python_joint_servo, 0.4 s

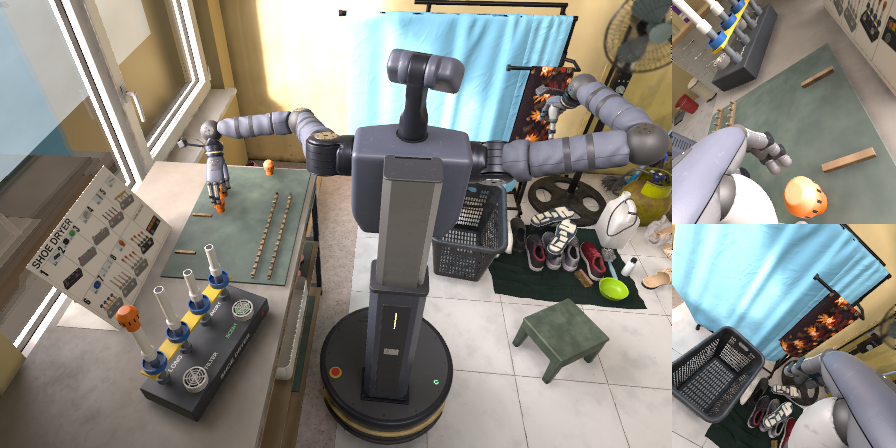R joints 36 117 -32 119 102 -49 16, 411 -460 299, 0 0 -100, 100 0 0, 96, tips 15 -12 123, 21 106 124, 4 106 125, -13 107 122, -28 104 102. L joints 74 18 97 82 -112 -89 96, 220 638 80, 0 0 -100, 96 26 0, 56, tips 15 -11 124, 23 -82 125, 7 -82 125, -10 -40 66, -21 -39 60. Torso joints 688. Base. Camera -941 73 1113, 71 9 -70, 11 -99 -1
right.servo_j([0.627, 2.047, -0.566, 2.075, 1.788, -0.860, 0.287])
right.gripper.move(0.096)
right.move_thumb(0.015, -0.012, 0.123)
right.move_index(0.021, 0.106, 0.124)
right.move_middle(0.004, 0.106, 0.125)
right.move_ring(-0.013, 0.107, 0.122)
right.move_little(-0.028, 0.104, 0.102)
left.servo_j([1.297, 0.308, 1.693, 1.435, -1.960, -1.555, 1.667])
left.gripper.move(0.056)
left.move_thumb(0.015, -0.011, 0.124)
left.move_index(0.023, -0.082, 0.125)
left.move_middle(0.007, -0.082, 0.125)
left.move_ring(-0.010, -0.040, 0.066)
left.move_little(-0.021, -0.039, 0.060)
torso.move(0.688)
base.move(0.000, 0.000, 0.000)

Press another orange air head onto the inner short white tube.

right.servo_j([0.628, 2.047, -0.565, 2.074, 1.790, -0.862, 0.286])
left.servo_j([1.266, 0.312, 1.748, 1.401, -1.943, -1.516, 1.711])
left.gripper.move(0.032)
left.move_thumb(0.015, -0.023, 0.124)
left.move_index(0.023, -0.070, 0.125)
left.move_middle(0.007, -0.070, 0.125)
